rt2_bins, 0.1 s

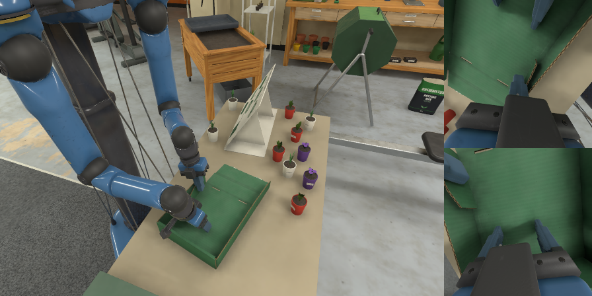R 451 -104 819, 1 34 -94, 100 -3 0, 70. L 382 11 850, 23 0 -97, -93 -29 -22, 0. Base. Camera 792 -466 1573, -41 64 -65, 85 52 -3

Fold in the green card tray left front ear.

0 128 128 128 128 128 128 66 132 130 142 128 129 126 254 128 128 128
